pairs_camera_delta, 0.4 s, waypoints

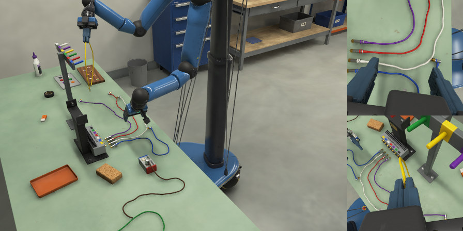R -463 -399 1755, -2 98 -18, -100 -1 6, 4. L -200 3 1669, -24 39 89, 90 -25 35, 80. Base. Camera 1056, -2 -84 -54

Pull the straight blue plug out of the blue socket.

R: position x=-10 y=+17 z=-36 rotation rx=+0.3 ry=-4.7 rz=-2.7 grip=-4 | L: position x=+0 y=+0 z=+0 | base forward=+0 left=+0 turn_left=+0.0
